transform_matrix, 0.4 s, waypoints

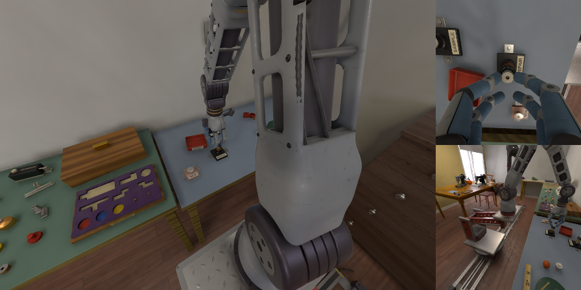R 724 -84 94, 1 0 -100, -100 -5 -1, 17, tips 19 -17 148, 18 16 147, -18 15 147, -18 -14 147. Base. Head -31 45. Camera 306 149 549, 61 -36 -71, -51 -86 0
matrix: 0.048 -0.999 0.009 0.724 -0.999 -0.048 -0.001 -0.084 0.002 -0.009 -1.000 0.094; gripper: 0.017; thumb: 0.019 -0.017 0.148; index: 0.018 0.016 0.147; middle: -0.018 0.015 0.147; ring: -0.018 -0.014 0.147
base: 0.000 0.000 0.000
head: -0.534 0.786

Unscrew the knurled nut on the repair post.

matrix: 0.598 -0.802 0.009 0.714 -0.802 -0.598 0.003 -0.088 0.003 -0.009 -1.000 0.093; gripper: 0.001; thumb: 0.019 -0.003 0.142; index: 0.018 -0.001 0.140; middle: -0.018 -0.001 0.140; ring: -0.018 0.002 0.140
head: -0.535 0.784
